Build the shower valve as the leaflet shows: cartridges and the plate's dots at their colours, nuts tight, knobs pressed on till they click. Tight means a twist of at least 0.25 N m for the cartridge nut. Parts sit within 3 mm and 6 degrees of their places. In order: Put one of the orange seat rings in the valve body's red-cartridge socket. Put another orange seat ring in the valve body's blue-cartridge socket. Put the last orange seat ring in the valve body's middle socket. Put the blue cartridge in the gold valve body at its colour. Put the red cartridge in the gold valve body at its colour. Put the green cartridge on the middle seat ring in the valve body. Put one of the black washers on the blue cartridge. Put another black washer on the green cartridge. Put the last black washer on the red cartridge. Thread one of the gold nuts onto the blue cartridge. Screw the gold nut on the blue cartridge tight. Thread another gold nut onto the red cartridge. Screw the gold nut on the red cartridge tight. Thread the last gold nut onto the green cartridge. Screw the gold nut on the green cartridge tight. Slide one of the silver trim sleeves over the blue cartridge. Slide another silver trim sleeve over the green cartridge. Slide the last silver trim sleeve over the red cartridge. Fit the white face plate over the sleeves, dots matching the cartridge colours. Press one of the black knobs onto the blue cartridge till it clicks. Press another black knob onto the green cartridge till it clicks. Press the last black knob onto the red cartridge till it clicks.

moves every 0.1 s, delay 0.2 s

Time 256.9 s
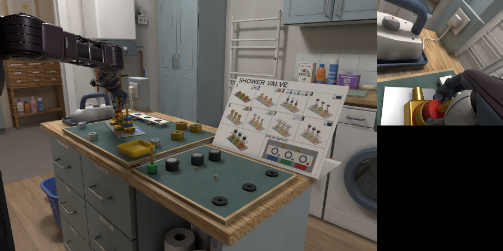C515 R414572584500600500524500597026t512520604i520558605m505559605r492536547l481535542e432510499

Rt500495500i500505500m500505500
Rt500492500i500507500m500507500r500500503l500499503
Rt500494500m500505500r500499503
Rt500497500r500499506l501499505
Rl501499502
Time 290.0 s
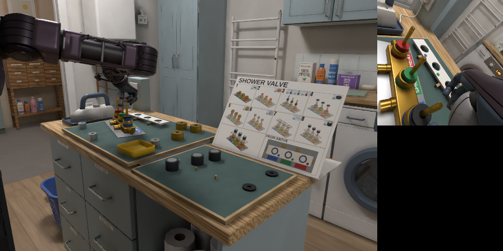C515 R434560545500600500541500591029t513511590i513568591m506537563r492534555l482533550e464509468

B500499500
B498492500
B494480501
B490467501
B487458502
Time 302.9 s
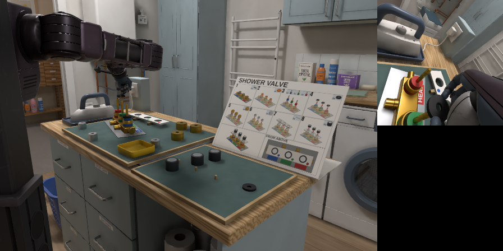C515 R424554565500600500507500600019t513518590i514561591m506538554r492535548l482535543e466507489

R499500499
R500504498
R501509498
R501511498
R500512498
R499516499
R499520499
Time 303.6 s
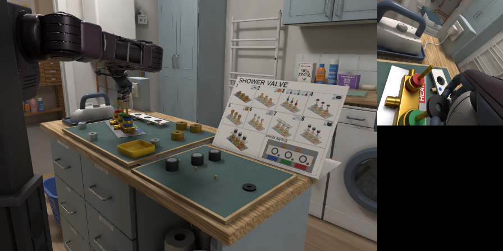C515 R425558565500600500507500600019t513518590i514561591m506538554r492535548l482535543e466509489

R499523499
R499524499
R499522499
R499518499t500503500i501496499
R499510499500500501500t500501500i500499500
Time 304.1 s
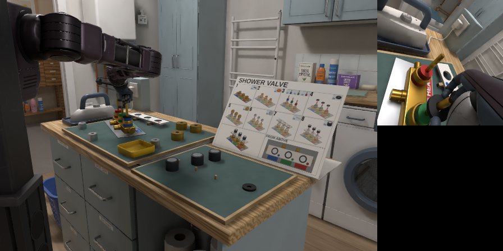C515 R425569565500600500507500600019t513518590i514561591m506538554r492535548l482535543e465514488

Rt500499500i500501500
R499499499500500500500t499497500i499503500
Rt498495500i499505499
R499499499t498494500i499506500m500499504r500499502l500500501
Rt499496500i499504500m500500505r500499505l500498505
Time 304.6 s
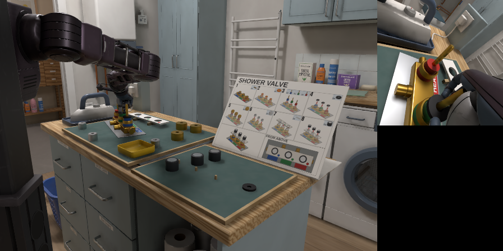C515 R425572565500600500507500600022t513516590i514563591m506538554r492535548l482535543e464515488

Rt501498500m500500505
Rm500500505l500499502
Rr500500502l501500501
Rr500500502l501500501
Rm500500501l501499502
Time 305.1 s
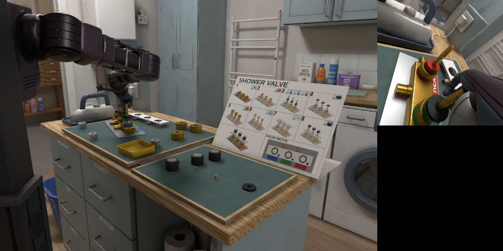C515 R425572565500600500507500600029t512511591i513568591m506537560r492534553l482533547e464515488

Rm500500501r500500502l500500501
Rl500500501
hold
Rl500500501
R499499498
hold
R500499498
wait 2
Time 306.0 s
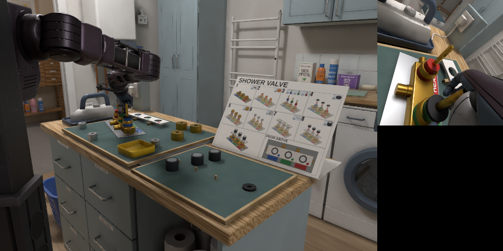C515 R425572564500600500507500600029t513511591i513568591m506537562r492534556l482533550e464515488

hold
hold
R499489499
R500477498
R503463494
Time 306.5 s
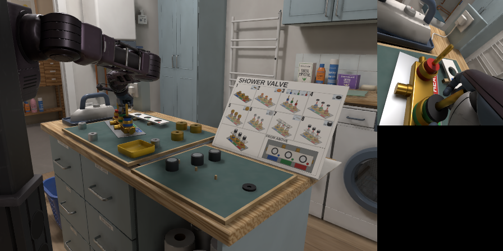C515 R425572564500600500507500600029t513511591i513568591m506537562r492534556l482533550e465515488

R507455489
R513458481
R518467475500501500500t500499500i500501500
R520480474500506500500
R519490476499511500500
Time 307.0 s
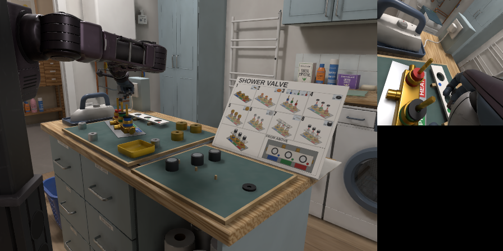C515 R429554559500600500507500600029t513511591i513568591m506537562r492534556l482533550e474506483

R520498473499515500500t500499500e518490484
R524502468499516500500e521485480
R530506461500516500500e524485474
R534508456499516500500e526488468
R536509455499515500500e525492465
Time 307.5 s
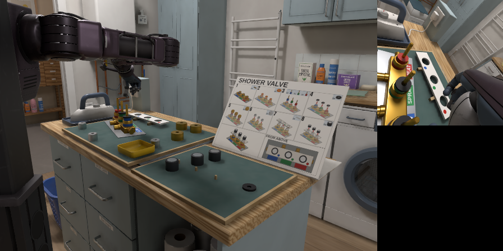C515 R442552543500600501531499595030t513510591i513569591m506537562r492534556l482533550e484501474

R535509455499515500500
R535510455499515499500
R535510454499515499500
R536510454499515500500
R536509455500515500500
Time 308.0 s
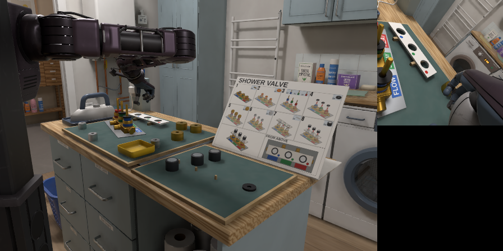C515 R458556523500600500552500585030t513510591i513569591m506537562r492534556l482533550e496499455

R536509455500515500500
R535509456499515500500
R534509456499515500500
R534509456499515500500
R535509456500515499500
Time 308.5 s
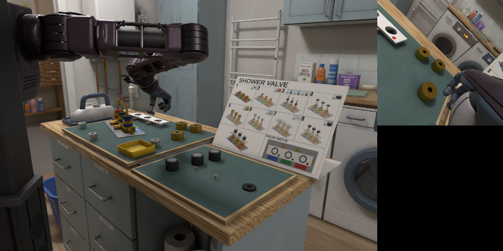C515 R476560501499600500572500569030t513510591i513569591m506537562r492534556l482533550e501496432

R535510456500515499500
R535509456499515500500
R535509456499515500500e494487460
R536509456500515500500e492488461
R535509457500515500500e491489464
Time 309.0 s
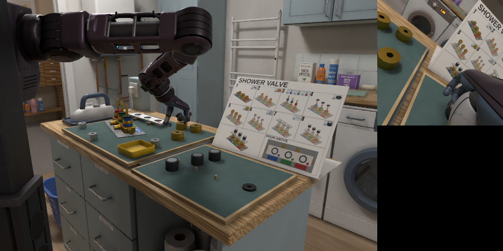C515 R494565479499600500588500548030t513510591i513569591m506537562r492534556l482533550e500489411

R535509456499515500500e490489469
R534509457499515499500e490492473
R535509457500515499500e490493476
R535509457500515500500e490495478
R535509456500515500500
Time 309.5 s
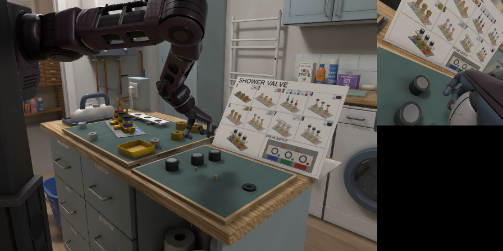C515 R512570456500600500597500524030t513510591i513569591m506537562r492534556l482533550e495484396

R535509456500515500500
R535508456499515499500
R535508458499515499500e496501492
R530507463500514500500e497503494
R525507470500512500500e499504497
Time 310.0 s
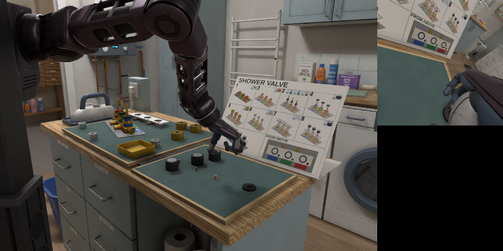C515 R530575434500600500600500498030t513510591i513569591m506537562r492534556l482533550e491483388

R516509479499507499500e501506500
R509511488499503499500e502509501
R503509496e502506502
Re501503501
hold
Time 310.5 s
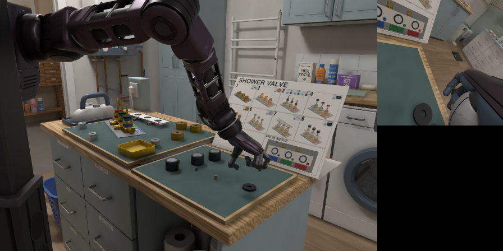C515 R540580422500600500599500485030t513510591i513569591m506537562r492534556l482533550e491486388

hold
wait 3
R499500503
hold
hold
hold
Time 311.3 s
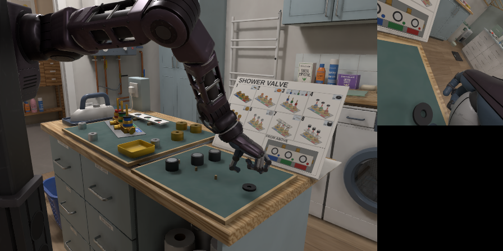C515 R540580422500600500599500485030t513510591i513569591m506537562r492534556l482533550e491486388

R499507500
R500515499
R500522500
R500523500
R499519501
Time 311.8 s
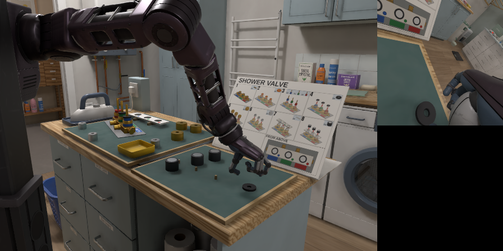C515 R540584422500600500599500485030t513510591i513569591m506537562r492534556l482533550e493490389

R498512500
R498507501
R499505501
hold
hold
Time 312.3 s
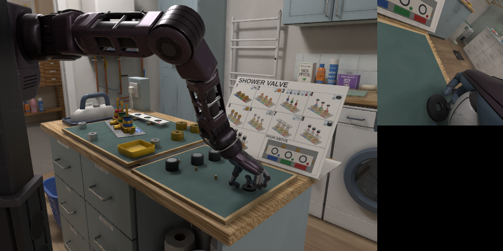C515 R540592422500600500599500485030t512510591i513569591m506537562r492534556l482533550e494494391

Rt502510500i501489501
Rt501503500i500498500
Rt501506499i501496499m500500497r500500498l500500498
Rt500504499i500497499l501500498
Rr500500497
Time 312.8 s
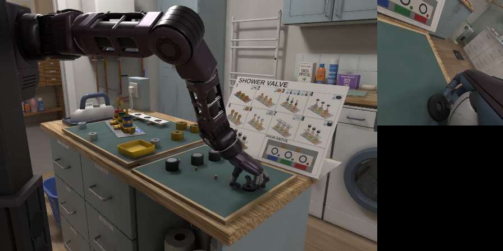C515 R540592422500600500599500485024t513514591i513564591m506537562r492534556l482533550e494494392

Rm500500497l501500498
Rt501503500i500497500r500500498
Rm500500497r500500498l500500498
Rm500500497r500500498l500500498
Rt500503500i500496500r500500498
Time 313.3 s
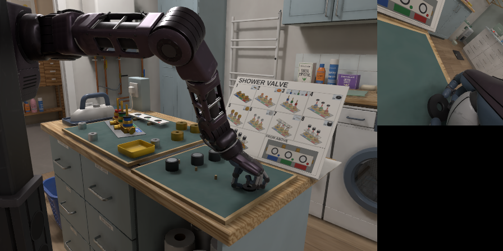C515 R540592422500600500599500484020t513517590i514563590m506537557r492534552l483533547e494494392

R498500501r500500498l500501499
R498499501m500500499r500501498l500501499
R499497501
R499495501
R499493500t501504499i501496499r499501499l500501499
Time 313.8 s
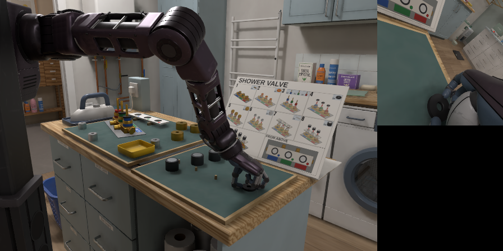C515 R540592422500600500599500485019t513518590i514562590m506537555r492534549l482534545e494494392

R498490500
R499484500
R499476501
R499465501e493476491
R499458501e491472490
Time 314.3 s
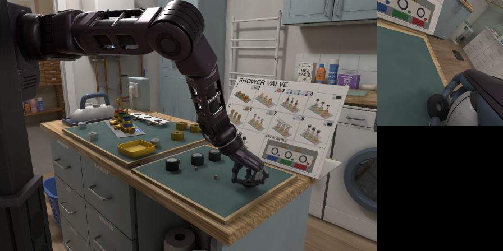C515 R540587422500600500599500485019t514518590i514562591m506537554r491535548l482535544e493489390

R499462501e491475491
R499471501
R499485501
hold
hold
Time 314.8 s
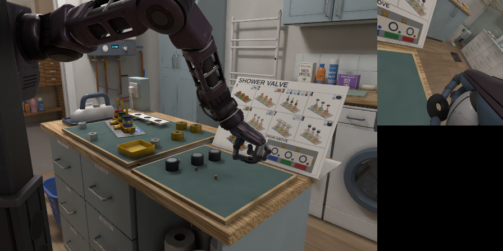C515 R540570422500600500599500484019t514518590i514562591m506537554r491535548l482535544e489478386

hold
hold
B505503502
R499499501 B512508505
B522514508
B531519512
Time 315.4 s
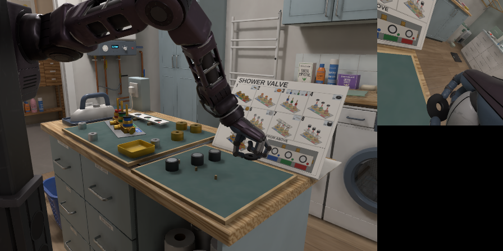C515 R539570424500600500599500485019t514518590i514562591m506537554r491535548l482535544e488478389

B538524515
B545528517
B550531519
B555534521
B557537523
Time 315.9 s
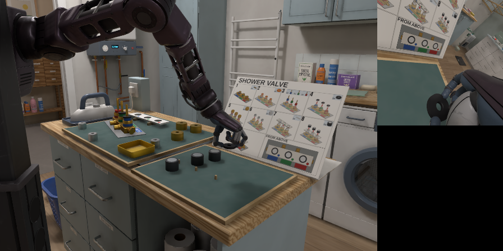C515 R523570453500600500600500491019t514518590i514562591m506537554r491535548l482535544e474478414

B559538523
B559538523
B558536522
B554534521
B550532520
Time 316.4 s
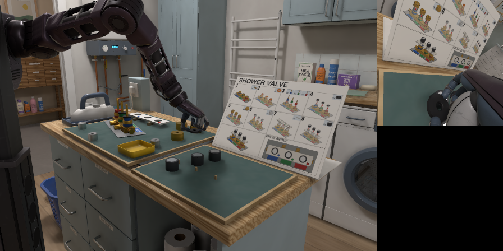C515 R499570489500600500600500498019t514518590i514562591m506537554r491535548l482535544e451478450

B544528518
B537523515
B530519511
B522513508
B512507504
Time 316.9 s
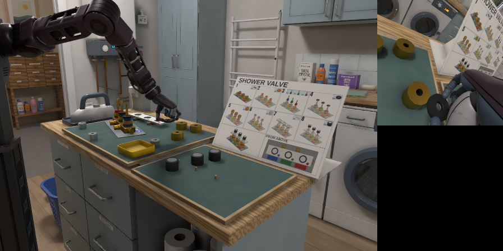C515 R477570519500600500600500505019t514518590i514562591m506537554r491535548l482535544e432478474

hold
hold
hold
hold
hold
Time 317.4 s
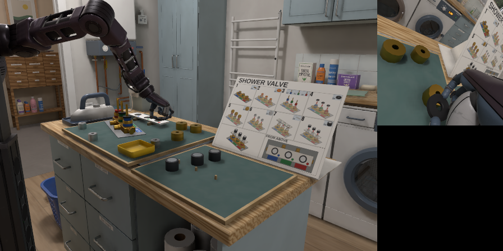C515 R473570523500600500600500506019t514518590i514562591m506537554r491535548l482535544e430478478

hold
hold
hold
R498489501
R496478503
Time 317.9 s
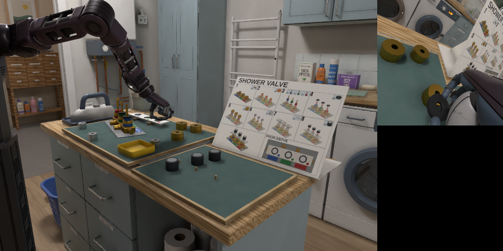C515 R473570523500600500600500506019t514518590i514562591m506537554r491535548l482535544e430478477

R491468508
R485466514500499500500
R482473518500494500500
R480484520500489500500
R475493525500485500500e500498501
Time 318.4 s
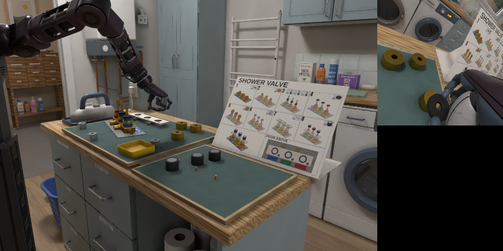C515 R469558527500600500600500507019t514518590i514562591m506537554r491535548l482535544e427469477

R468497532500483500500e504505506
R462498539500482500500
R459499542500481500500
R458499543500481500500
R458499543500481500500
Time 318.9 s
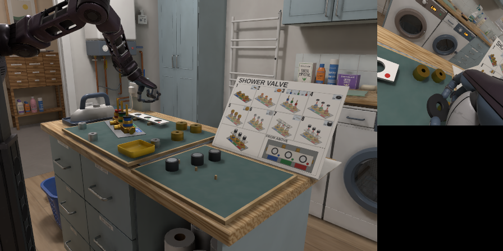C515 R455554542500600500594500533019t514518590i514562591m506537554r491535548l482535544e429469481

R458499543501481500500
R457500543501481500500e509515528
R458500542500481501500e508517529
R458499542500481501500
R459499541500482500500
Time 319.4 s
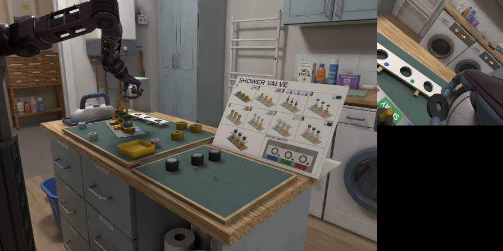C515 R434554563501600500579499562019t514518590i514562591m506537554r491535548l482535544e433475495

R462499538500483500500
R469499530500487500500
R479499521501491500500
R489499510501495500500
hold
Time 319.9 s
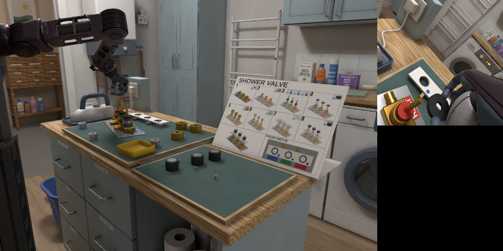C515 R417554581500600499559500581019t514518590i514562591m506537554r491535548l482535544e435482510

R498500500
hold
R499500500
hold
hold
R500499499
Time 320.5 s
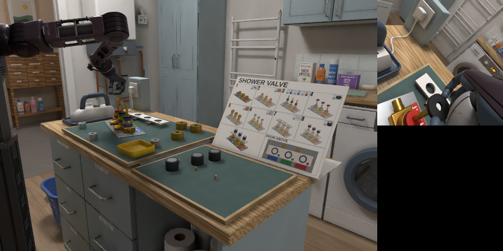C515 R415554583500600500556500583019t514518590i514562591m506537554r491535548l482535544e435483510

hold
hold
hold
R498505500
R497510500
R497513500
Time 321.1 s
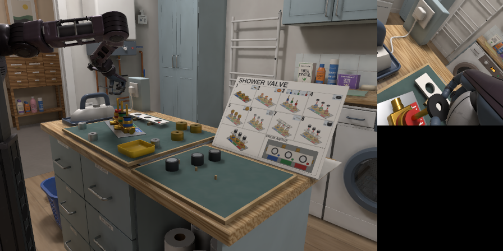C515 R415555583500600500556500583019t514518590i514562591m506537554r491535548l482535544e435482510

R498513500
R499516500
R499519500
R499523500
R499524500
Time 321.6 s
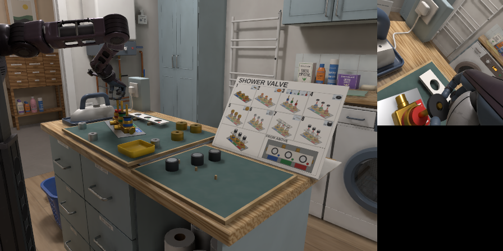C515 R415562583500600500556500583019t514518590i514562591m506537554r491535548l482535544e434485514

R499523500
R499518500t500503500
R498511499t500501500i500499500
Rt500499500i500501500
R499500500t500497500i500503500
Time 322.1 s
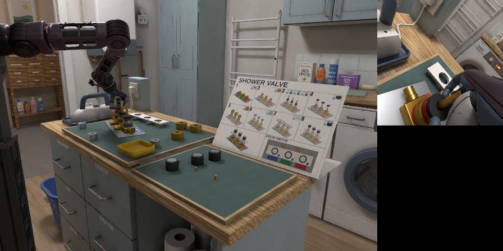C515 R415572583500600500556500583019t514518591i514562591m506537554r491535548l482535544e434489518

Rt499495500i499505500
hold
Rt499497500i500502500
Rt500499500
hold
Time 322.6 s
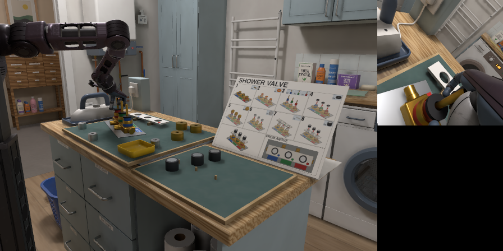C515 R415572583500600500556500583027t513512591i514567591m506537554r491535548l482535544e434489518

hold
R499492500
R499484500
R499480500
R499482499
R499489500
hold
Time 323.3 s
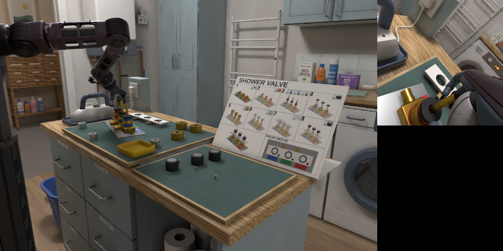C515 R415567583500600500556500583027t513512591i514567591m506537554r491535548l482535544e434486515

Rt500499500m500500502r500500501l500500501
Ri499501500m500499505r500498503l500499503
Rm500500505r501497503
Rm500500505r500499505
Ri500500501r500500501l500500501
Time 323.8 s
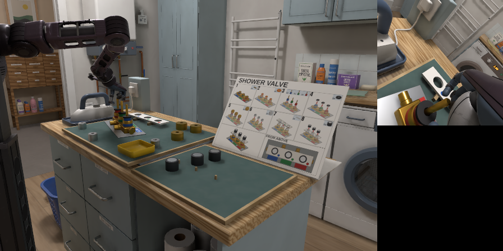C515 R415565583500600500556500583028t513512591i514567591m506536557r491534550l482534545e434486515

Rt501498503i500503505m500500505l500500501
Rt501493509i502509511m499503519r500501500l500500501
Rt501486512i502517512m498522537r500500501l501499502
Rt499481510i504517508m499543540r500500502l501499502
Rt499485504i505509503m500544525l501499502
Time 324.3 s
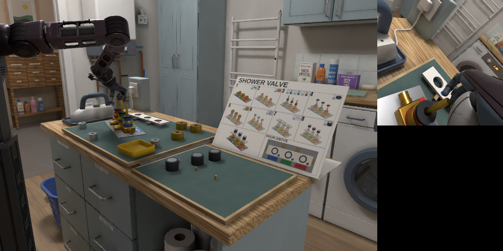C515 R415565583500600500556500583036t514507597i514574599m505537572r492534552l481534547e434486515

Rt500493501i505502501m502535508r500500502
Rt500497499i503501500m501518500l500500501
hold
hold
R499490500e501499494
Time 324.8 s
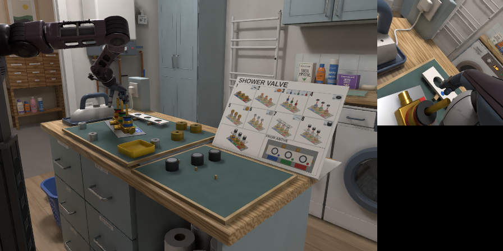C515 R415565583500600500556500583081t513490603i520588605m505588606r492534555l482533550e434486515

R501479499e501495488
R507468497
R516463494499501500500t500509502i500495501m500494500
R525470492499505500500t500511502i500488501m500488500
R531483490500509500500m500488500
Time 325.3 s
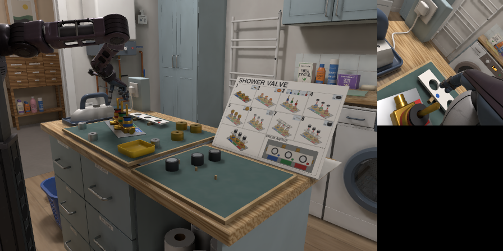C515 R417556582500600500556500583081t513489603i520589604m505590605r492534555l482533550e435481508

R540496488500511500500t499505500i500496500m500495500
R547504486500513500500t499503500i500498500m500497500
R551507484500513500500t500503500e499497485
R552508483500513500500t500501500
R552508484500512500500t500504500m500498500
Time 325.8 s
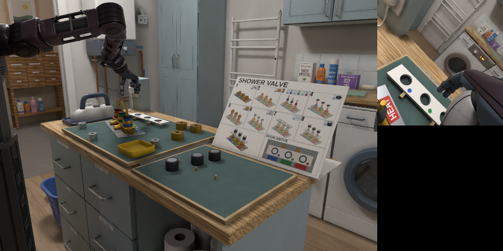C515 R439552575499600500571501570063t512501605i520577606m505577605r492534555l482533550e434476499

R552509484500512499500t500499500i500501500m501500500
R552509484500512499500t500499500i500500499
R552508484500513499500t500499500
R552508484500513499500
R550508484500512499500e503510510
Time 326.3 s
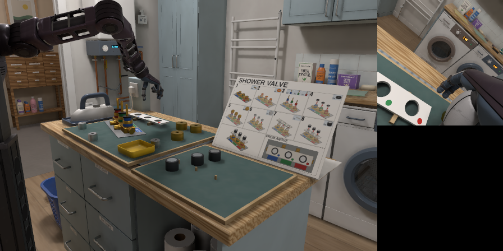C515 R463556568499600500583501556062t513502605i520577605m506577605r492534555l482533550e434476498

R545509486500513499500i500500501e503512511
R538511488500513499500e503514514
R530519491
R523527493500503499500
R513528496
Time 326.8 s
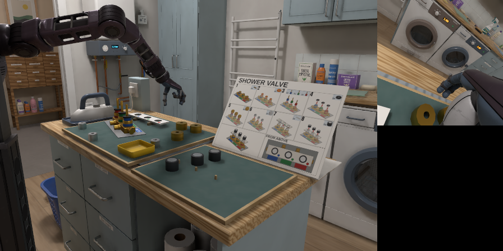C515 R487562560499600500593501536062t513502605i520577606m506577605r492534555l482533550e435481503

R505522499
R500513500
hold
hold
hold
